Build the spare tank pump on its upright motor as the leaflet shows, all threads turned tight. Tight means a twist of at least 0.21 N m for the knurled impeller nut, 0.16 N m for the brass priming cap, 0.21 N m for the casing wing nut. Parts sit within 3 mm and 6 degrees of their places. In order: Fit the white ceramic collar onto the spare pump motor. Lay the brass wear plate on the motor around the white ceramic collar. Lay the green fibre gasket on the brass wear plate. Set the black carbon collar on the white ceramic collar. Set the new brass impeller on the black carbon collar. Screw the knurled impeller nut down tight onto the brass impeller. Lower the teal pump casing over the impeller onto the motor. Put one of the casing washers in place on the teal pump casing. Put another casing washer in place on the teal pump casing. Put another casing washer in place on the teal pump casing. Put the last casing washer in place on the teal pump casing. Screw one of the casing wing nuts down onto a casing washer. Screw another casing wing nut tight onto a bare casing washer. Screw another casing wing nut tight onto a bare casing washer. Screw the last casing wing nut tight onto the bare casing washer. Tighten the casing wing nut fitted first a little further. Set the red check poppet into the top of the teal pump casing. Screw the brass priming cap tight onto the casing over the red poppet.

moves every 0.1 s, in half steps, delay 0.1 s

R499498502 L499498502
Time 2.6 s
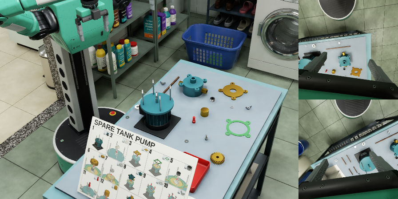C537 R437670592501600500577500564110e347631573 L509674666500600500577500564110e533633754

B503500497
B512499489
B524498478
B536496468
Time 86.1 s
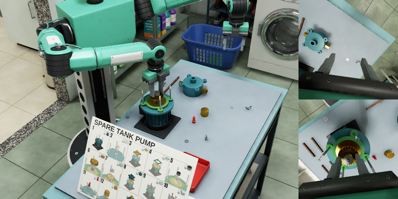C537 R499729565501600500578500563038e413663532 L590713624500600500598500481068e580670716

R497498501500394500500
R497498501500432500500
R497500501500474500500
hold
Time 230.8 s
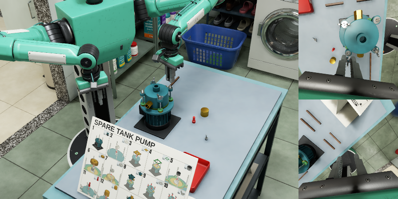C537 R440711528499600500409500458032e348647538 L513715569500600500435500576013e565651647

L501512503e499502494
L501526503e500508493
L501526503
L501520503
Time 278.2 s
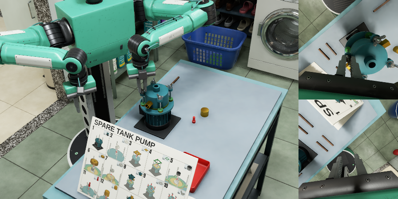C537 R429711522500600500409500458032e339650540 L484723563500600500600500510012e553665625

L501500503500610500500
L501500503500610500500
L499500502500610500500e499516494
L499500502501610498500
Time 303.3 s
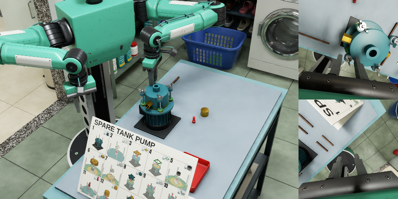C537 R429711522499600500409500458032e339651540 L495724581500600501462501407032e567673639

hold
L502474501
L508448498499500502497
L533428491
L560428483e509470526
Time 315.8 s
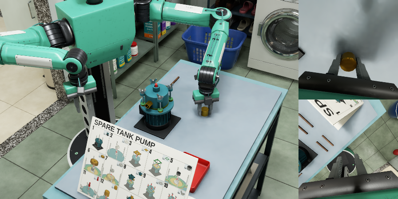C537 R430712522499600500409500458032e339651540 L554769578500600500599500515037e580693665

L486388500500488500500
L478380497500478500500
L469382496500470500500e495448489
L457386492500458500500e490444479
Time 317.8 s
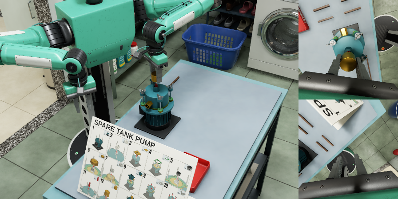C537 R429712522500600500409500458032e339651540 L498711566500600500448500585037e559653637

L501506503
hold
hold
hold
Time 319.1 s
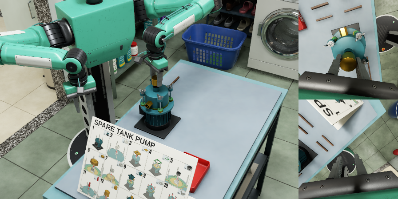C537 R429711522500600500409500458032e339651540 L499717566500600501447499585037e560655636

L499518502
L499512502
L501506503
hold
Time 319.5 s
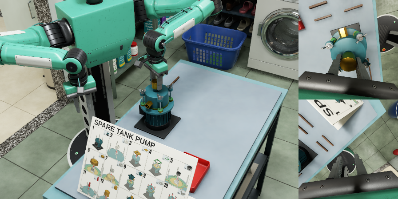C537 R429711522499600500409500458032e339651540 L499720566500600501447500585037e560658636

hold
hold
L501498503
L501500503497506501500
L501500503500542500500
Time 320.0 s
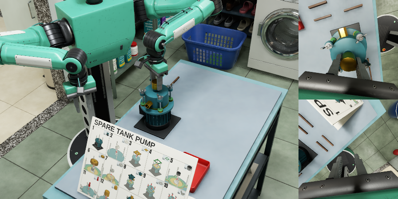C537 R429711522500600500409500458032e339651540 L499721566500600501447500585037e560658636

L501500503500584500500e503518495
L501500503500606500500
L501502503500608500500e503520495
L499502504500608500500
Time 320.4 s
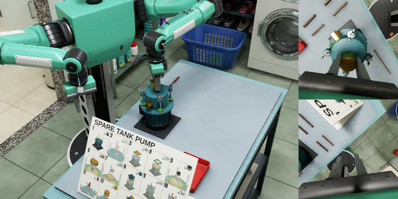C537 R429711522500600500409500458032e339651540 L499721566500600500484500599037e561661635

L501502506500608500500
L501502506500608500500e504520498
L501502506500610500500
L501502506500610500500
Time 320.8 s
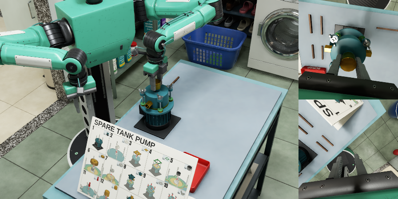C537 R429712522500600500409500458032e338651540 L499721566500600500566500575037e562664635

L501502506500610500500
L503502507500608500500e501516496
L503502507501608498500
L503502507501608498500
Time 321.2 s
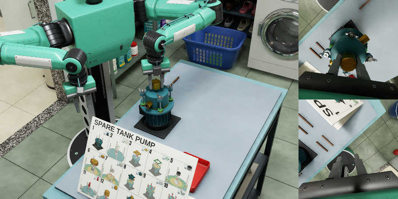C537 R429711522500600500409500458032e339651540 L498721566500600500600500506037e563668634

L503502507501610498500
L504502508501610498500e501512498
L505502506501608498500e501512498
L505502506501608498500e501512498
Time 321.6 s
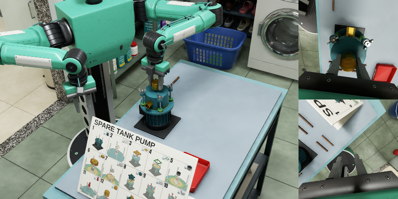C537 R429712522500600500409500458032e339651540 L498721566500600500574500433037e563671633

L505502506500608500500e501514498
L505502506500608500500
L505502506501608498500
L507502505501608498500
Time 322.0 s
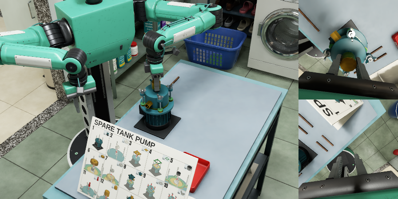C537 R429712522500600500409500458032e339651540 L498721566500600500506500400037e563674633

L507502505500608500500e499512497
L507502505500608500500e502508501
L505502503500608500500e498508496
L505502503501608498500
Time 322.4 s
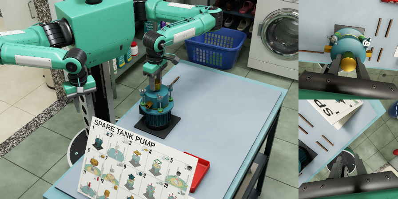C537 R429711522500600500409500458032e339651540 L498721566500600500433500426037e563676633

L505502503500608500500
L505502503500610500500
L505502503500610500500e498510496
L503502502500608500500
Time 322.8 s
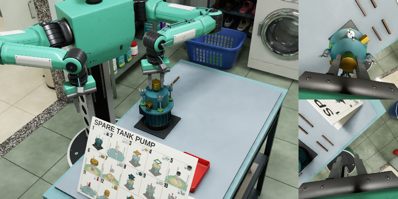C537 R429711522500600500409500458032e339651540 L498721566500600500400500495037e563679632

L503502502500600500511
L503502502500564500500
L503502502500526500500
L501498503
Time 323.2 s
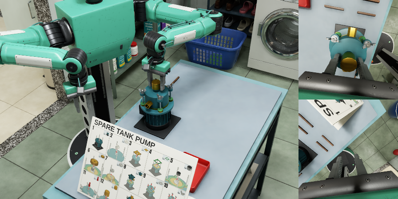C537 R429711522499600500409500458032e339650540 L499721566500600500417500555048e563681632

L499498504498492499500
L498498503498454499500e497488498
L501498503500412500500
L501496503500390500500
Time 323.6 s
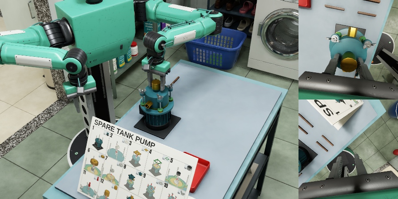C537 R429711522500600500409500458032e338651540 L499722566500600500412500548048e563680632

L501498503500386500500
L499498504500386500500e498490499
L501498503500388500500
L501496503498388499500
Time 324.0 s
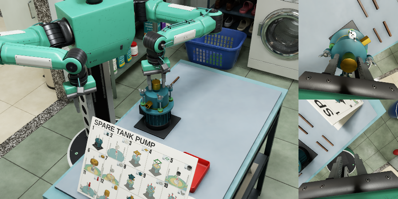C537 R429711522499600500409500458032e339650540 L499721566500600500405500470048e563678632

L501498503498386499500e501488503
L501498503499386502500
L501498503499386502500
L501496503500386500500e499486502
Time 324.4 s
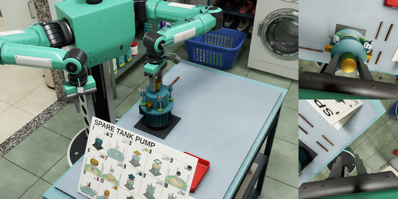C537 R429712522500600500409500458032e339651540 L499721566500600500457500410048e563676633

L499496504500388500500
L499496504500388500500
L501498503500386500500e497490498
L501498503500386500500
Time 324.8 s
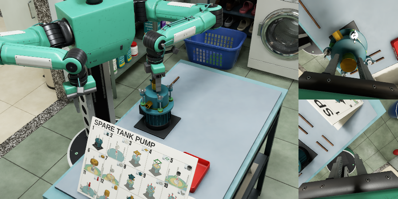C537 R429711522500600500409500458032e338651540 L498721566500600500526500404048e563673633

L501498503500386500500e497484501
L501498503500386500500
L501498503500388500500
L501498503498388499500e499486502
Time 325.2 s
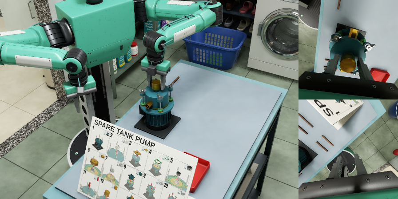C537 R429712522499600500409500458032e339651540 L499721566500600501593500464048e563670634

L501498503498386499500
L499496504499386502500
L498498503499386502500e498484503
L501498503500386500500
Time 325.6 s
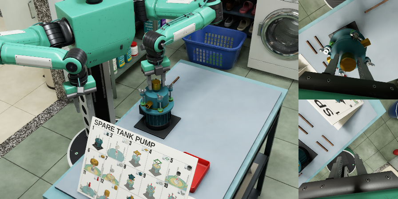C537 R429711522500600500409500458032e339650540 L498721566500600500590500543048e562667634

L501496503500386500500
L501496503499388502500e496480502
L501498503498388499500
L501498503498386499500
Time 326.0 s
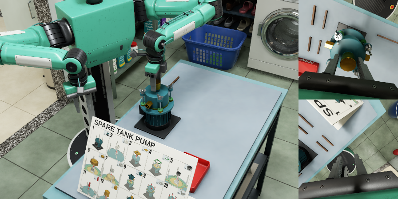C537 R429711522500600500409500458032e339651540 L498720566500600500529500596048e562662635

L501498503500394500500
L501498503499432502500e496488502
hold
L501498503500496500500
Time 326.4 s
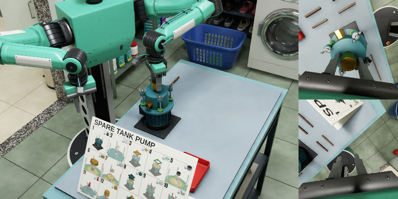C537 R429712522499600500409500458032e339651540 L498721566500600500461500592048e561659635

L501496503500500500479
hold
hold
hold
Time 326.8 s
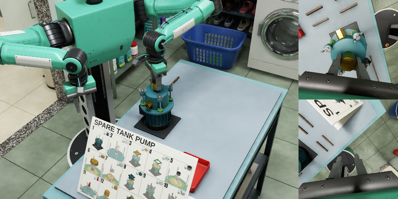C537 R429711522500600500409500458032e339651540 L498720566500600500460500591037e560658635

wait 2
L501498503500546500500
L501498503500592500500
L501498503500612500500e505522496
L501498503500612500500
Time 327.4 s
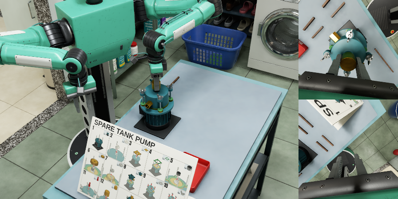C537 R429711522500600500409500458032e339651540 L498720566500600500500500600037e561661635

L501500503500614500500
L501500503500614500500e503522495
L501500503500614500500
L501500503500614500500
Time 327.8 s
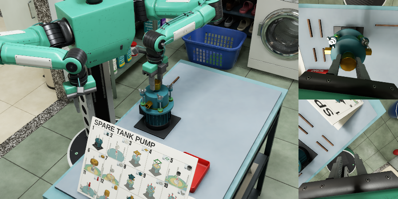C537 R429711522500600500409500458032e339651540 L498720566500600500573500568037e562665634

L502500504500614500500e501518496
L502500504500614500500
L502500504500612500500
L502500504500612500500e499516494
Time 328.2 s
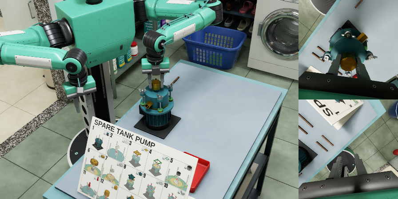C537 R429712522500600500409500458032e339651540 L498721566500600500600500502037e563668634

L501500503501614498500
L501500503501614498500
L501500503500614500500e499516494
L502500504500614500500
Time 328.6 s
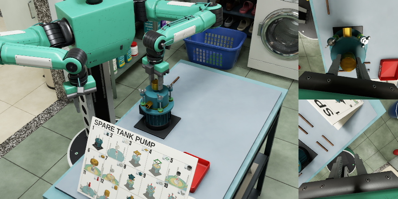C537 R429711522500600500409500458032e339651540 L498721566500600500562500422037e563672633

L502500504500614500500
L502500504500614500500e499512497
L502500504500614500500
L502500504500614500500
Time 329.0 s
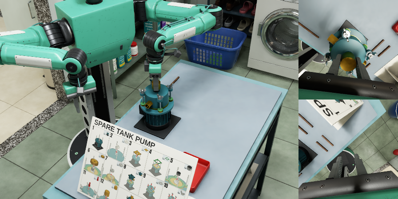C537 R429712522500600500409500458032e339651540 L498721566500600500485500401037e563675633

L502500504500614500500e499512497
L502500504500614500500
L502500504500614500500
L502500504500614500500e498510496
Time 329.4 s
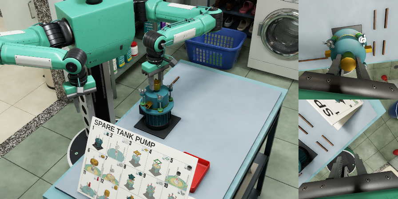C537 R429711522500600500409500458032e339651540 L498721566500600500423500436037e563677633

L502500504500612500500
L502500504500614500500
L502500504500614500500e498510496
L502500504500606500511
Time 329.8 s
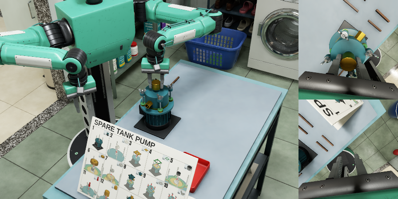C537 R429711522500600500409500458032e339651540 L498721566500600500403500523037e563679632

L502500504500568500500
hold
hold
L498498503498492499500
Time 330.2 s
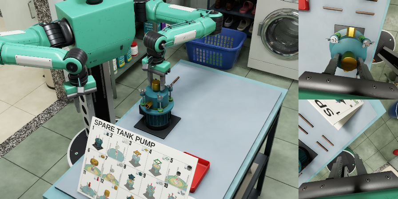C537 R429711522499600500409500458032e339651540 L499721566500600500419500559048e563680632

L498498503498454499500
L501498503500412500500e498490499
L501498503500392500500
L502498504500388500500
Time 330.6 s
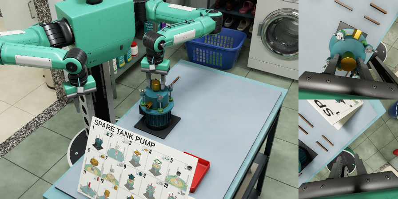C537 R429711522500600500409500458032e339651540 L498721566500600500402500521048e563679632

L501498503500386500500e498494499
L501498503500386500500
L501498503498386499500e501486503
L501498503498386499500
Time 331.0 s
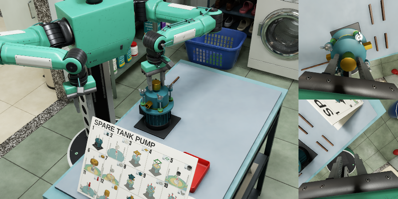C537 R429712522499600500409500458032e339651540 L498721566500600500418500443048e563678632

L501496503500386500500
L501498503499388502500
L501500503500386500500e501488503
L499500504500386500500
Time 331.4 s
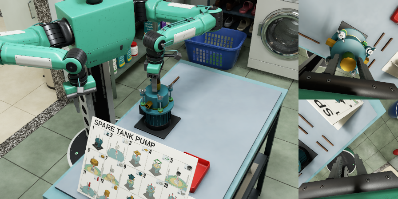C537 R429711522500600500409500458032e339651540 L498721566500600500486500401048e563676633

L499498504500386500500
L501498503498388499500e501488503
L501498503498388499500
L501498503500386500500
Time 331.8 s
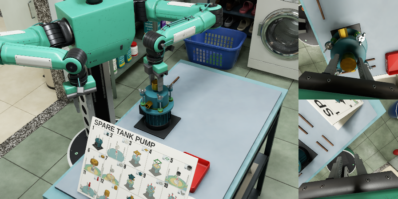C537 R429711522500600500409500458032e339651540 L498721566501600500563500422048e563673633

L501498503499386502500e499488502
L501498503499386502500
L501498503500388500500
L501498503500388500500e496484499
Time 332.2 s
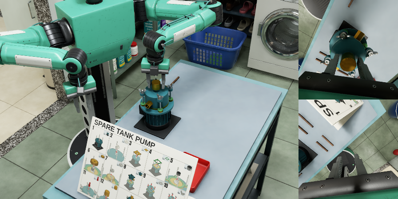C537 R429711522499600500409500458032e339651540 L498721566500600500600500493048e563670634

L501498503500386500500
L499498504499386502500
L501498503497386501500e498482503
L501498503498386499500
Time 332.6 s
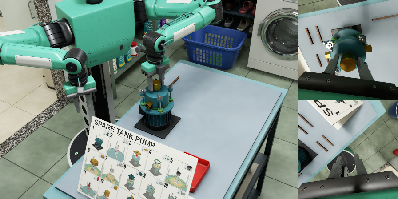C537 R429712522500600500409500458032e339651540 L498721566500600500573500569048e562667634

L501498503500386500500
L501498503499388502500e496482502
L501498503499388502500
L501498503500394500500
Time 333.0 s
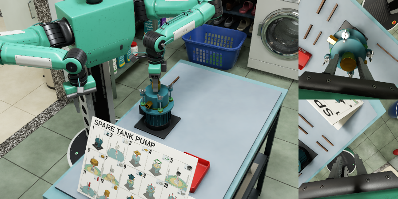C537 R429711522499600500409500458032e339651540 L498721566500600500500500600048e561662635

L501498503500432500500
L501498503500474500500
hold
L501498506500500500479
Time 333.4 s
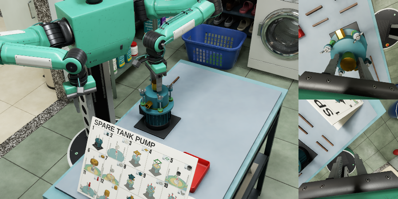C537 R429711522500600500409500458032e339651540 L498721566500600500460500592048e561660635

hold
L501498503
hold
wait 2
L501498503500546500500e501506498
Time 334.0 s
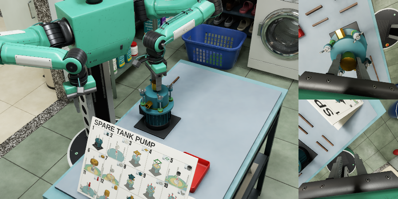C537 R429711522499600500409500458032e339651540 L498721566500600500460500592038e561660635

L501498503500592500500
L501498503500612500500
L499498504500614500500e502522494
L499498504500614500500
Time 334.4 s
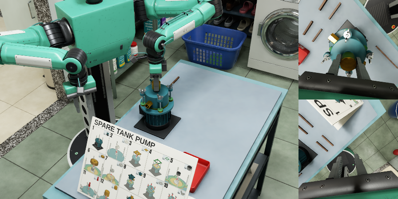C537 R429711522500600500409500458032e339651540 L498721566500600500511500599038e561662635

L499498504500614500500
L499498504500612500500e502518497
L499498504500614500500
L499498504500614500500
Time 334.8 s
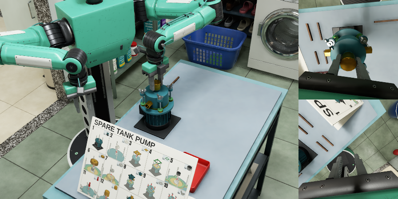C537 R429712522499600500409500458032e338651540 L498721566500600500580500560038e562666634

L501498506500614500500e501518496
L501498506500614500500
L501498506501614498500
L501498506501614498500e499514494
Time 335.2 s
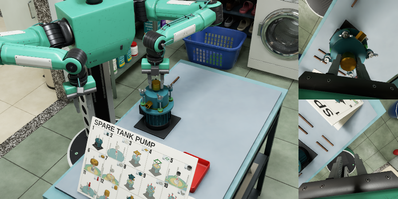C537 R429712522500600500409500458032e338651540 L498721566500600500598500482038e563670634

L501500506501612498500
L502500504501614498500
L502500504501614498500e499510497
L502500504501614498500
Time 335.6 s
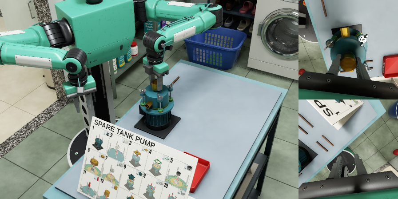C537 R429711522500600500409500458032e338651540 L498721566500600500554500416038e563673633

L502500504501614498500
L502500504500614500500
L502500504500614500500e499510497
L502500504500612500500
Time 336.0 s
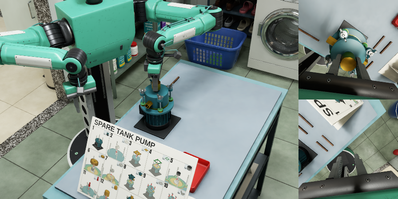C537 R429711522500600500409500458032e339651540 L498721566500600500474500403038e563676633

L502500504500612500500
L502500504500614500500
L502500504500614500500e498510496
L502500504500614500500
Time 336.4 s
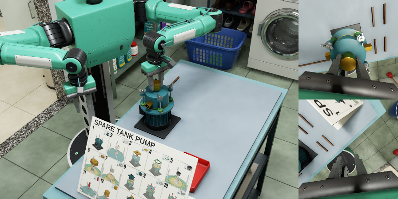C537 R429712522500600500409500458032e339651540 L498721566500600500412500453038e563678632

L502500504500614500500
L502500504501614498500e498508496
L501500503500606500511
L501500503500568500500
